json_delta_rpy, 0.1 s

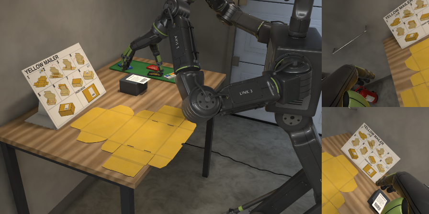R 485 -217 1231, 0 0 -100, 100 0 0, 96, tips 15 -12 123, 21 106 124, 4 106 125, -13 107 122, -28 104 102. L 509 206 1217, 0 0 -100, -100 0 0, 96, tips 15 12 123, 21 -106 124, 4 -106 125, -13 -107 122, -28 -104 102. Base. Camera 229 1244 1655, 18 -86 -48, -98 -21 1

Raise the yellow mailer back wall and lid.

{"right": {"position": {"x": 1.9, "y": 1.2, "z": -0.6}}, "left": {"position": {"x": 1.9, "y": 1.2, "z": -1.0}}, "base": {"forward": 19.1, "left": 18.1, "turn_left": -2.9}}
